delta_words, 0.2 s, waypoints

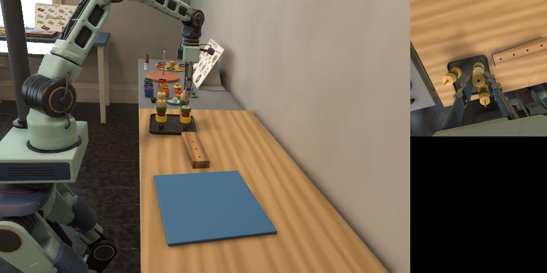R -36 394 1292, 0 100 0, 17 0 -98, 34. Base. Camera 578, 4 42 91, 100 -9 0

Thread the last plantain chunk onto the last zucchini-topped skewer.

R down 28 tipaway 0 close 7 B500500500
